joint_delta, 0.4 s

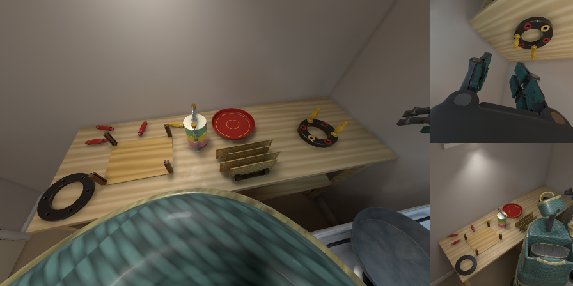R joints 161 3 -8 121 -49 9 42, 770 -305 360, 72 1 -70, -1 100 0, 50. Torso joints 682. Base. Head 35 52. Camera 112 42 683, 50 35 -79, 57 -82 0

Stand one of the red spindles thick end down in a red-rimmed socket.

R498500502497500497501500 B429502475
